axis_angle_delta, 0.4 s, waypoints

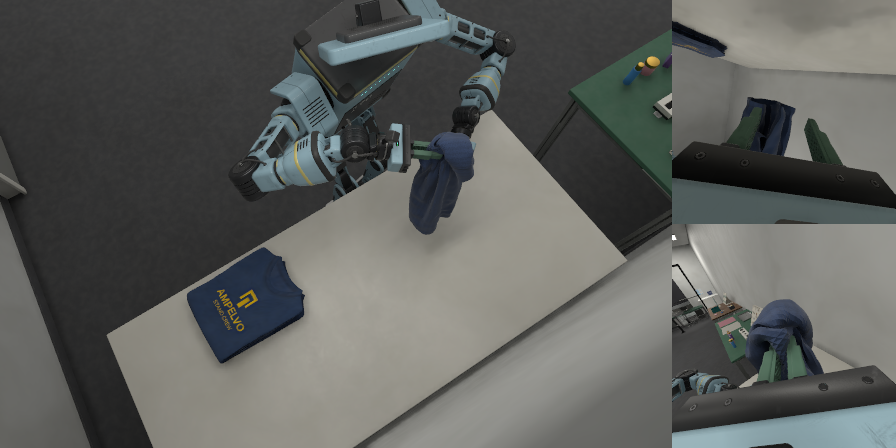R 499 -156 597, 68 71 -17, 72 -69 -1, 10. L 471 14 210, 48 -84 -25, 86 50 -1, 61. Base. Camera 804 -687 1623, -30 20 -93, 66 75 -5

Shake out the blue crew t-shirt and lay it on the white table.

right position: 0.0 0.1 0.1; rotation: -0.40 0.37 -0.84 0.4; gripper: 0.5
left position: 1.9 -3.4 -0.1; rotation: -0.85 -0.52 0.06 13.9; gripper: 5.3
base: 0.0 0.0 0.0
